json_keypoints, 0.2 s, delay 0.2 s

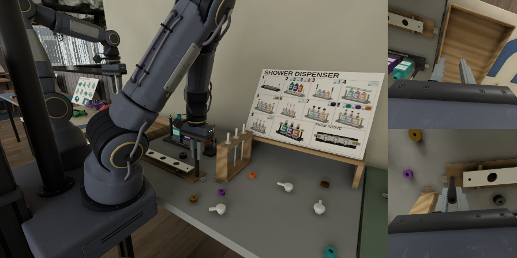R 365 -184 93, 0 0 -100, 0 100 0, 15. L 372 298 281, 0 0 -100, -18 98 0, 29. Base. Camera -163 -608 444, 72 60 -35, 63 -77 -2
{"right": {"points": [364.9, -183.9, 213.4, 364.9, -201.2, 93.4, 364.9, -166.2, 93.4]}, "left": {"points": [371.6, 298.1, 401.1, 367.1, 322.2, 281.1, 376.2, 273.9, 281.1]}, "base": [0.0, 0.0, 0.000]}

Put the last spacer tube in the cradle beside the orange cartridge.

{"right": {"points": [365.6, -184.0, 247.9, 365.5, -197.3, 127.8, 365.6, -170.3, 127.9]}, "left": {"points": [371.7, 298.0, 401.1, 367.1, 322.1, 281.1, 376.2, 273.8, 281.1]}, "base": [0.1, -0.1, 0.000]}
